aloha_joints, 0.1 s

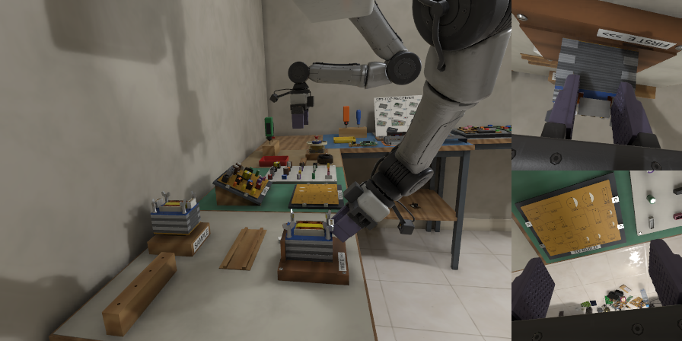R joints -42 9 1 139 7 -97 6, 143 -259 253, 0 0 -100, 1 -100 0, 94. L joints -45 31 -49 90 -87 -53 124, -22 229 85, 70 8 -71, -11 99 1, 34. Torso joints 656. Base. Camera -59 857 379, 32 -92 -25, -95 -31 -7
[-0.792, 0.549, -0.862, 1.572, -1.522, -0.933, 2.162, 0.36, -0.728, 0.149, 0.014, 2.427, 0.122, -1.690, 0.099, 1.00, 0.656, 0.000, 0.000, 0.000]

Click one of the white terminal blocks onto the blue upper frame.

[-0.832, 0.584, -0.874, 1.633, -1.535, -0.938, 2.129, 0.59, -0.727, 0.148, 0.013, 2.427, 0.121, -1.690, 0.099, 1.00, 0.656, 0.000, 0.000, 0.000]
